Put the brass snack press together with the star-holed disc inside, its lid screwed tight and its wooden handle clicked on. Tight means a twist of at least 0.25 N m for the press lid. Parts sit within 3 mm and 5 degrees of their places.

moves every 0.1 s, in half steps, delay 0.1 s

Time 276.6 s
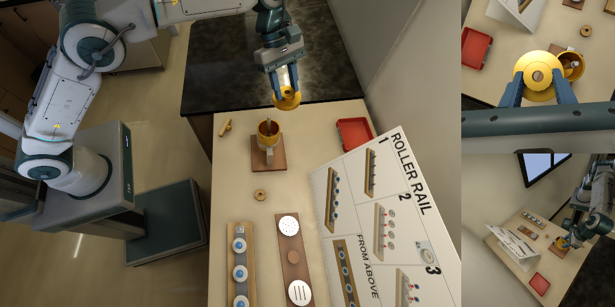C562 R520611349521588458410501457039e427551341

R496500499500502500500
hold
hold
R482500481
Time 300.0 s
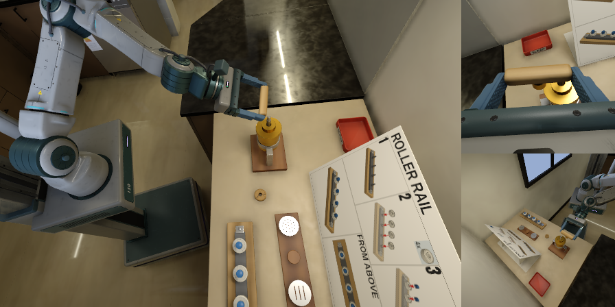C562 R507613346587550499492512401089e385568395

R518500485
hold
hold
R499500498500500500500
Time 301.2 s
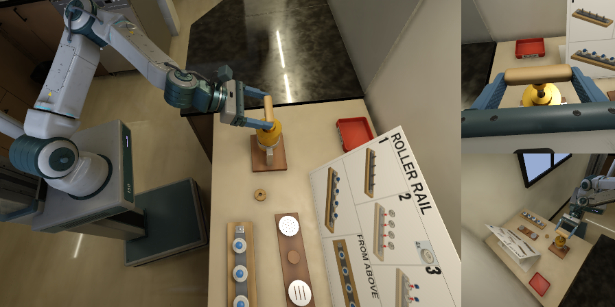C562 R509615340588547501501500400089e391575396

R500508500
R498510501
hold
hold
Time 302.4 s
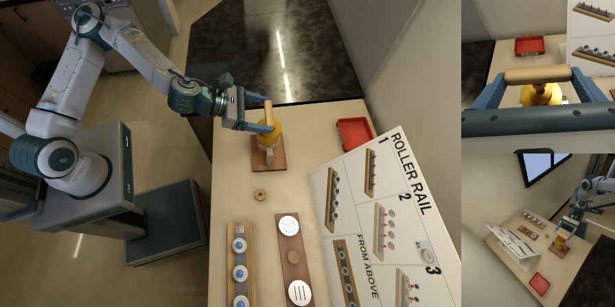C562 R509619339589546501501501400089e393579397

R500498500
R500488500
R500478500
R499472498
R499480498
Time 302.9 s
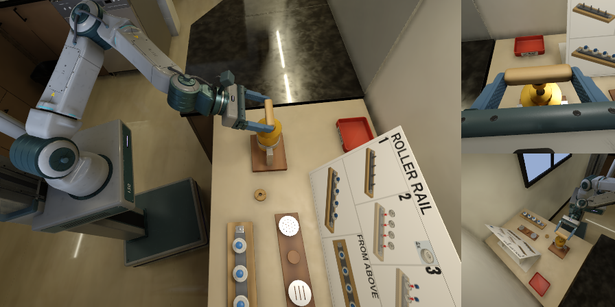C562 R509617340588547501501500400089e392576396

hold
hold
hold
R500514500
R500528500
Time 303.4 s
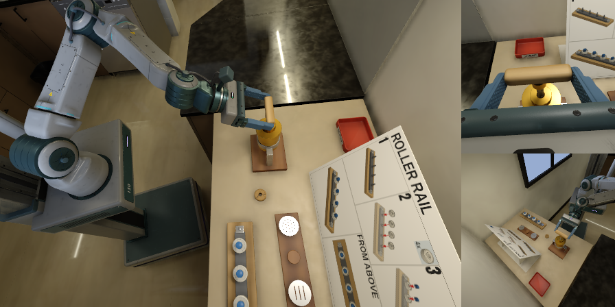C562 R509615339588547501501500400089e392575396

R500524500
R498508501
hold
hold
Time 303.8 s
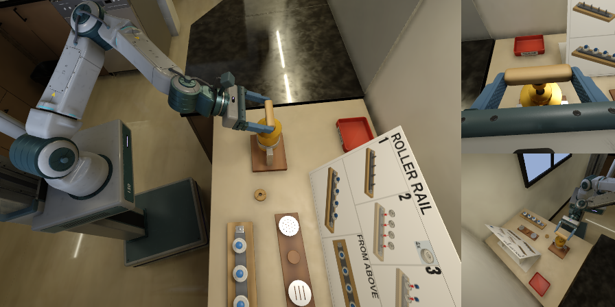C562 R509619339588547501501500400089e392577396

hold
R500500500500500500521
hold
hold
hold
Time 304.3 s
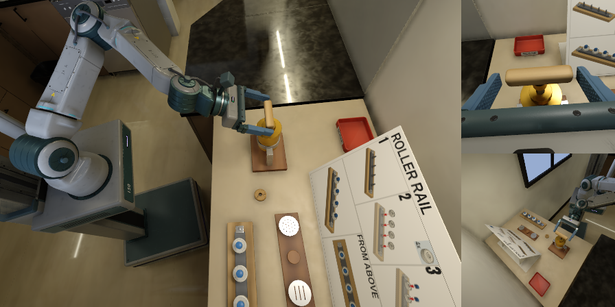C562 R509619340588547501501500400110e392578396

R487492498
R463476499e469484507
R438454499e443466508
R422436501e423448505
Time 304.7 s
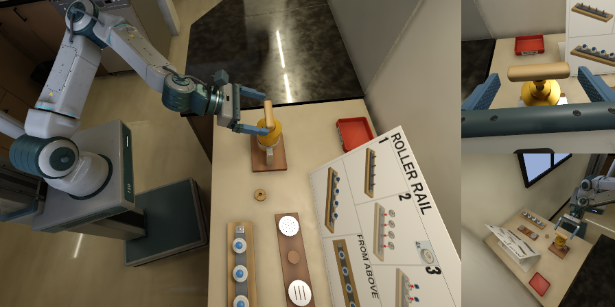C562 R505616339588547501501500400110e390576397

R423432500e418442498
R437440497
R461460497
R483480500
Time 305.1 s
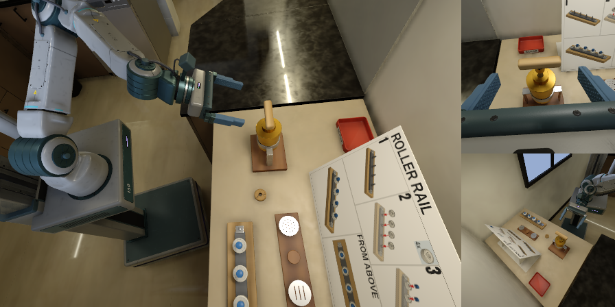C562 R491603339588547501501500400110e375566397

R496494499
hold
hold
hold
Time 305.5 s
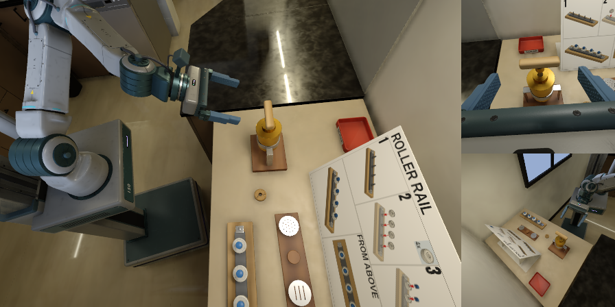C562 R489602339588547501501500400110e372564396

hold
hold
hold
hold
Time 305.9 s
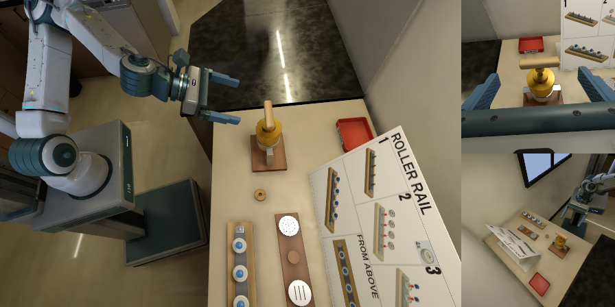C562 R489602339588547501501500400110e372564396

hold
hold
hold
hold
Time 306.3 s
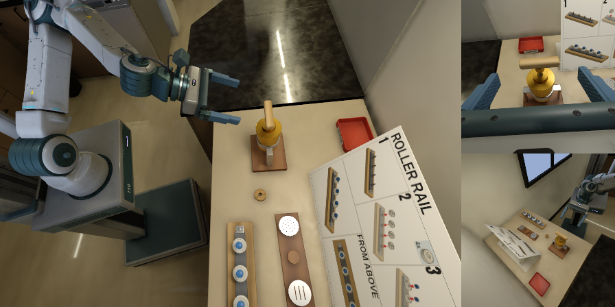C562 R489602339588547501501500400110e372564396

done
